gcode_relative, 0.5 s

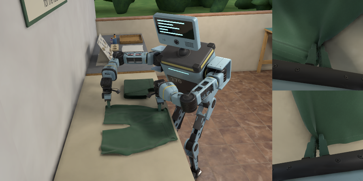R 507 -398 815, 0 0 -100, 69 72 0, 9. L 296 -68 815, 0 0 -100, -70 -72 0, 9. Base. Camera 1518 862 1764, -64 -61 -46, -68 73 -3

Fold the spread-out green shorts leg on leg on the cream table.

T1 G91 G1 X8.3 Y8.9 Z35.1 A0.0 B0.0 C0.0 S4.3
T2 G91 G1 X5.7 Y4.5 Z22.9
